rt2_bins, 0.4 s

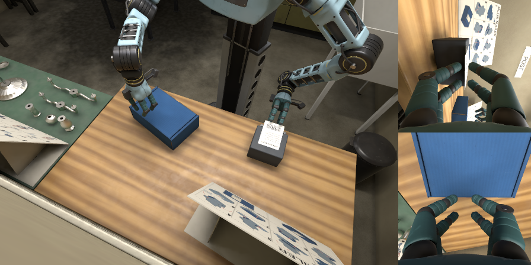R 512 -18 149, 0 0 -100, -3 100 0, 23, tips 19 -20 131, 19 20 131, -19 20 131, -19 -20 131. L 181 360 75, 94 32 -11, 10 3 99, 11, tips 19 14 130, 19 -13 129, -19 -13 129, -19 13 129. Base. Camera 757 475 776, -40 -36 -84, -67 74 0

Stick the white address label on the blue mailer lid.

0 128 128 128 128 128 128 201 128 128 128 128 128 128 128 128 128 128 128 128 133 129 128 128 128 128 215 128 130 129 128 124 130 128 124 130 128 132 130 128 128 128
